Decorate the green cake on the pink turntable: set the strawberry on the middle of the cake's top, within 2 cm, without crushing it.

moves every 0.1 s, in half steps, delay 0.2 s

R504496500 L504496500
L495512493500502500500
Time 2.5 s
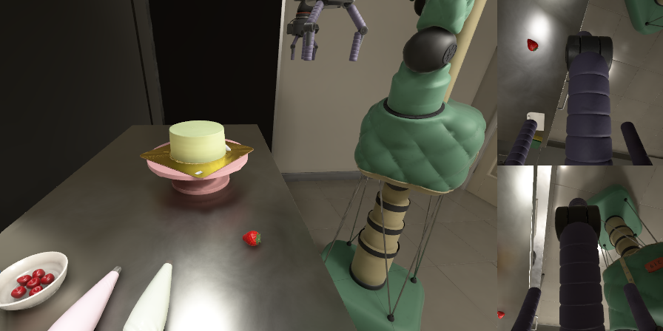C527 R557509524500600500563500578102e641423526 L538506371500600500563500578102e611411406

L483538482500504500460
R502498501 L465568467500508500460
L452592458500512500462
L446604453499514502500
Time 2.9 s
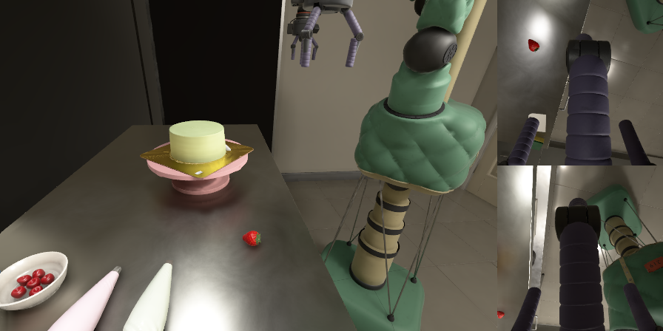C527 R557509524500600500563500578102e641423526 L536510369501600500564500577092e609412405

L446608453499516502500
L447610451499516502500
R506496501 L447608451499518502500
L447612451499518502500
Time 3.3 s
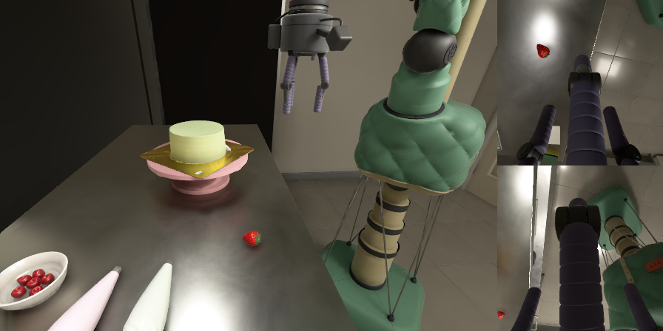C527 R557509524500600500563500578102e641423526 L527528361501600500570499571060e595419397

L446612453499518502500
L447614455499518502500
L450614457499516502500
L456614460498516504500
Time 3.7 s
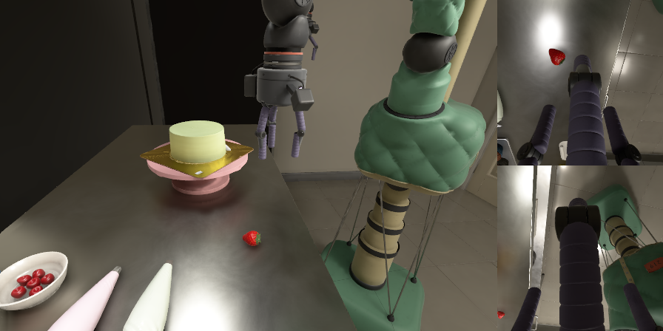C527 R557509524500600500563500578102e641423526 L517548353501600501577499564060e580432388

L465610465498514504500
L473596474498510504500
L484578484499506502500
L491550491
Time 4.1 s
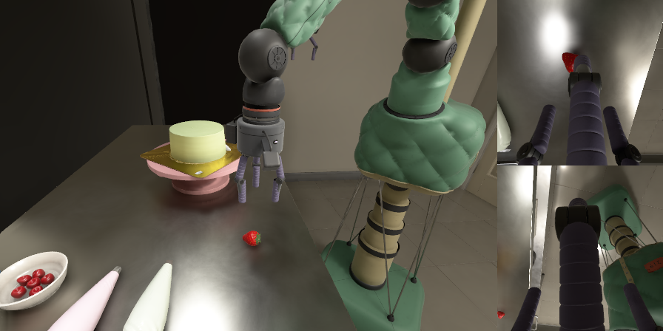C527 R557509524500600500563500578102e641423526 L509568346501600501583499556060e568449381

L497524496
hold
hold
hold
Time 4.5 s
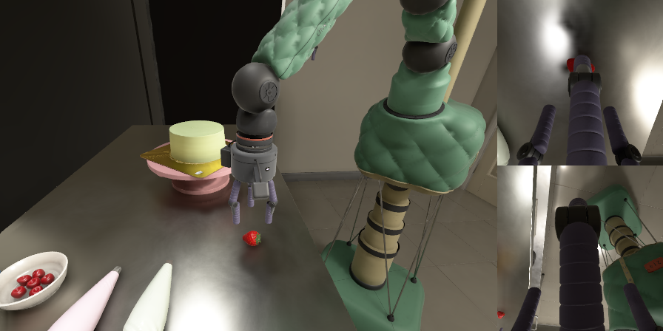C527 R557509524500600500563500578102e641423526 L507577345500600501584500555060e564458378

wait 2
L504496500
L504494500
L506492501
L504492500
hold
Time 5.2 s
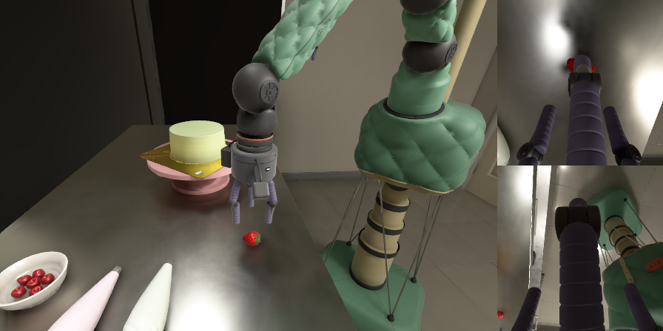C527 R557509524500600500563500578102e641423526 L507577345500600500584500555060e564458378

hold
L503518499500496500484
L505540498500494500500
L505560498500492500500
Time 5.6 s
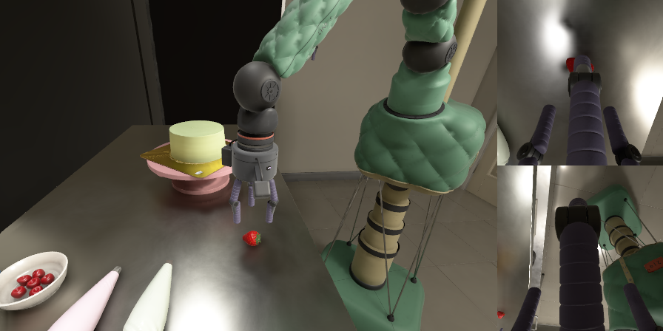C527 R557509524500600500563500578102e641423526 L507577345500600500584500555060e564457378

L505562498497492501500
L503554499
L504546500
L504532500
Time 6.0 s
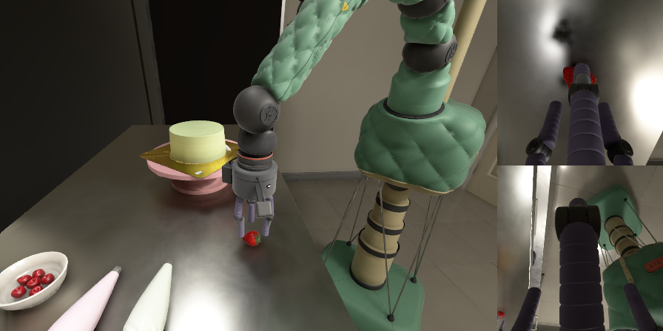C527 R557509524500600500563500578102e641423526 L507587344500600500581500559044e562463377

L504522500
L502510501
hold
hold
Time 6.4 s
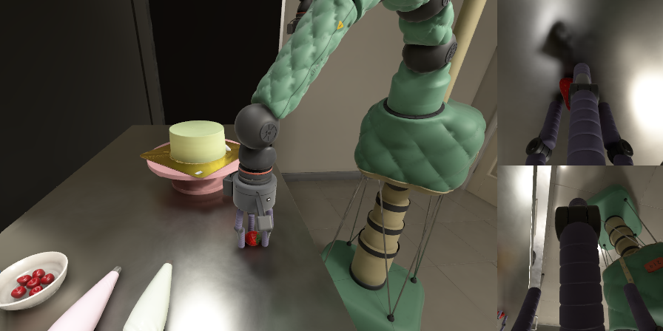C527 R557509524500600500563500578102e641423526 L508593344500600499581500559044e561468376

L502496501500500500488
hold
L503496499
hold
hold
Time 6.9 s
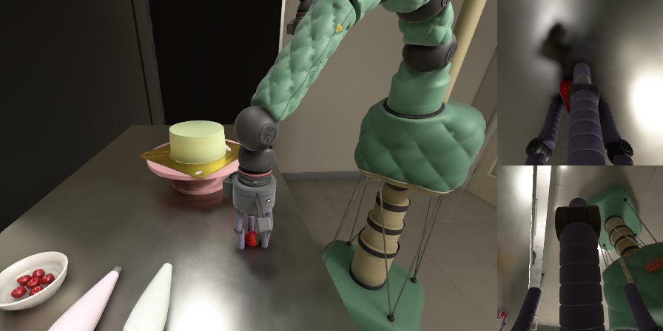C527 R557509524500600500563500578102e641423526 L507593344500600499581500559042e560469376

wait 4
L502496501502500501497
hold
hold
hold
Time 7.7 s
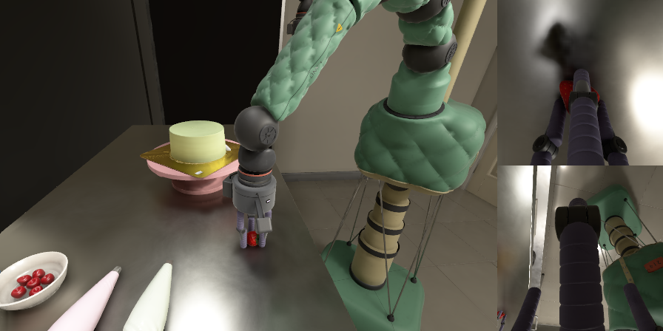C527 R557509524500600500563500578102e641423526 L507593344500600500581500559032e560469376

hold
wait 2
L503482504
L501466510
L493442521
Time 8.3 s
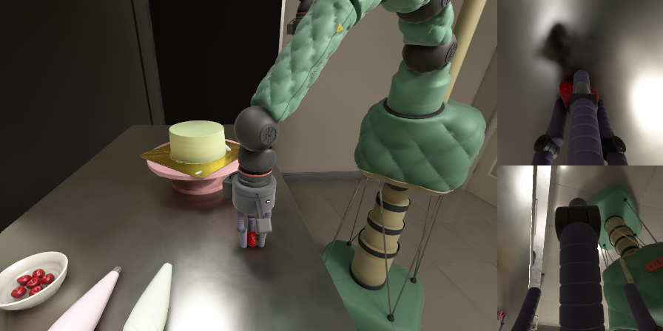C527 R557509524500600500563500578102e641423526 L507593344500600500581500559029e560469376

L486428531
L477420542
L473420549
L474428552
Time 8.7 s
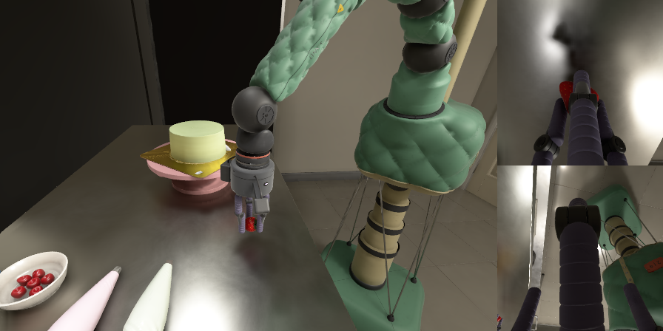C527 R557509524500600500563500578102e641423526 L506584348500600500581500559029e561463378

L476438544
L486460529
L494478515
hold
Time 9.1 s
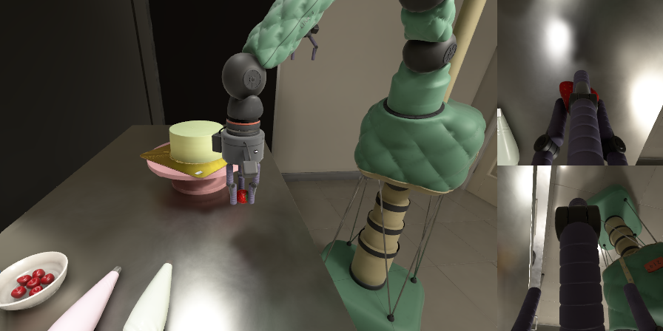C527 R557509524500600500563500578102e641423526 L501573356500600500581500559029e562455383

L502496501500500500500
L503496499
hold
hold
L495482513
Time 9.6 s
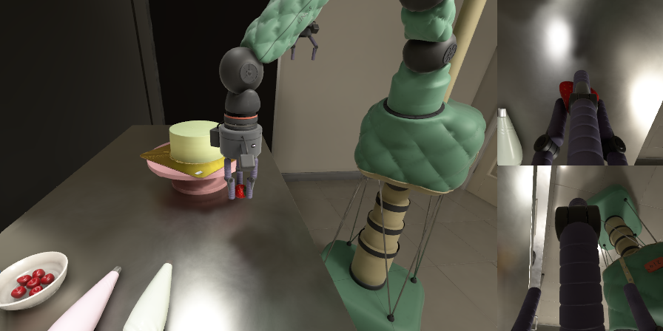C527 R557509524500600500563500578102e641423526 L500572357500600500581500559029e562454384

L485466528
L474446547
L467436562
L458428573
L452424581
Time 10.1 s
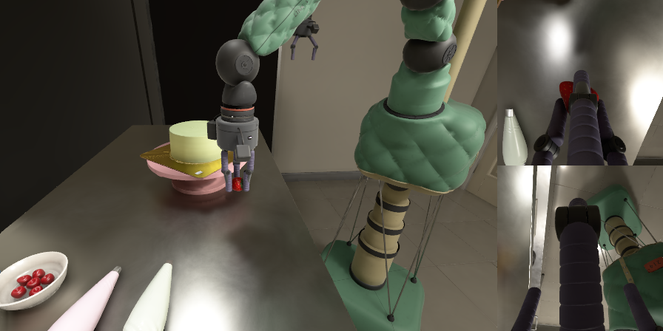C527 R557509524500600500563500578102e641423526 L498567361500600500581500559029e562452386

L450426587
L450428589
L448432592
L447438594
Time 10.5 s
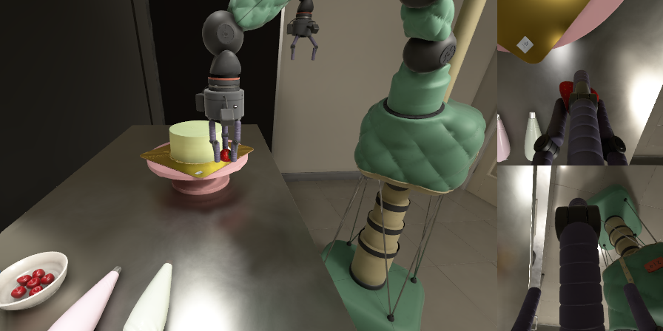C527 R557509524500600500563500578102e641423526 L490555374500600499581500559029e562446393

L445446597
L444452599
L445462597
L448476592
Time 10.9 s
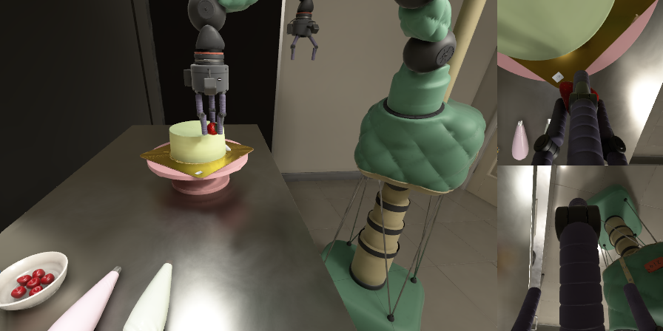C527 R557509524500600500563500578102e641422526 L480545391500600499580500559029e559445400

L454494580
L464512567
L475526546
L486532526
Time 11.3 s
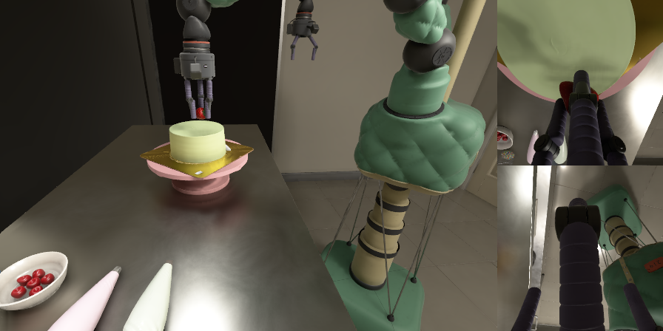C527 R557509524500600500563500578102e641422526 L471541407500600499581500559029e553448408

L495532513
L502526505
L504518500
L504510500
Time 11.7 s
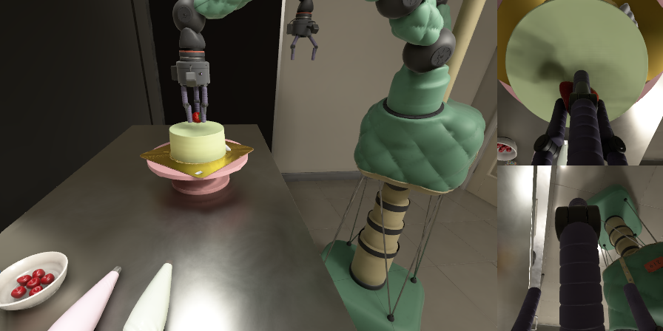C527 R557509524500600500563500578102e641422526 L467546413500600500581500559029e549453411

hold
hold
hold
L504496500500500500514
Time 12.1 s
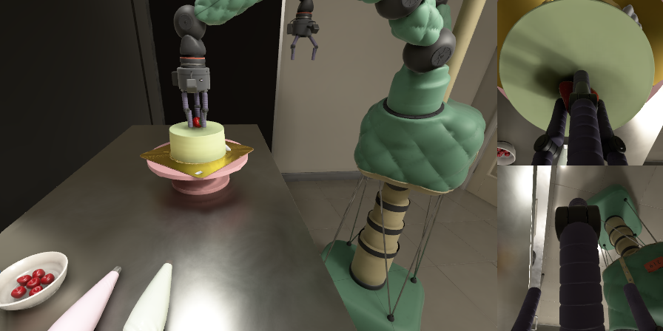C527 R557509524500600500563500578102e641422526 L467549413500600500581500559029e549455411

hold
hold
hold
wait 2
L503492499
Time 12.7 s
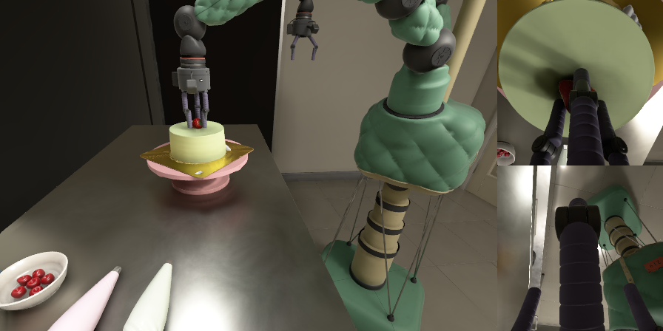C527 R557509524500600500563500578102e641422526 L467549413500600500580500559040e549455411

L503478499
L504456500500500500536
L510430503
L517410502
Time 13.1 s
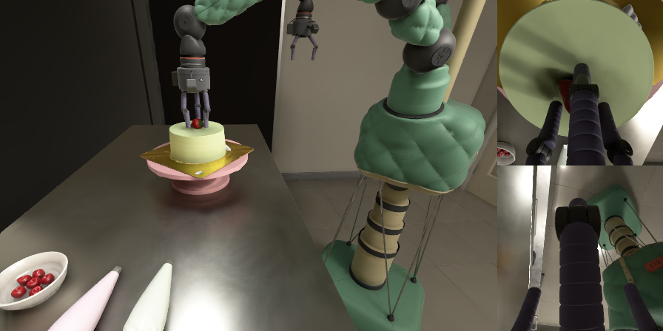C527 R557509524500600500563500578102e641422526 L467549413500600500581500559044e549455411

L523400503
L529400502
L532414504
L530430503
